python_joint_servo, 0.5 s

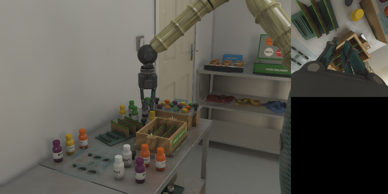R joints 145 27 14 106 -41 -49 91, 722 -302 975, 0 1 -100, -90 -44 0, 20. Torso joints 587. Base. Camera 316 844 1399, 33 -90 -30, -94 -34 -1
arm.servo_j([2.531, 0.477, 0.251, 1.854, -0.723, -0.862, 1.580])
arm.gripper.move(0.020)
torso.move(0.587)
base.move(0.000, 0.000, 0.000)

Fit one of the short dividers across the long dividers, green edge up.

arm.servo_j([2.377, 0.546, 0.360, 1.623, -0.784, -0.984, 1.155])
arm.gripper.move(0.023)
